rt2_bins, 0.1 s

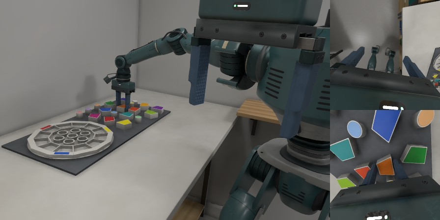R 61 -793 816, 0 1 -100, 20 -98 -1, 46. L 478 51 1126, 0 0 -100, 0 -100 0, 110. Base. Camera 734 198 1215, -66 -68 -32, -73 67 7

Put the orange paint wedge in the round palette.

0 128 128 128 128 128 128 245 128 128 128 128 128 128 0 128 128 128
